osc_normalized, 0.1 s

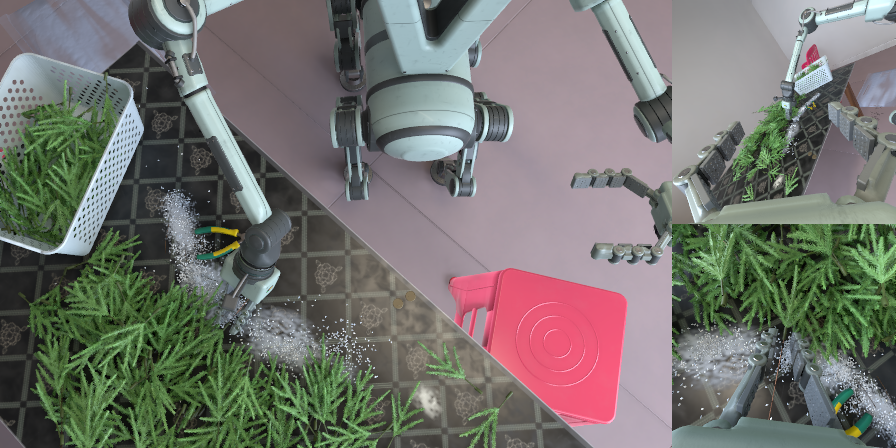R 683 -419 59, 46 -38 -80, -63 -78 1, 21. L 582 125 335, -5 -100 -7, -91 8 -41, 116. Camera 786 -225 1095, -26 0 -97, 3 100 0

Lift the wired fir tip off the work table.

[0.003, -0.002, -0.011, 0.006, 0.001, -0.001, 0.64, 0.000, 0.000, 0.000, 0.000, 0.000, 0.000, -1.00]
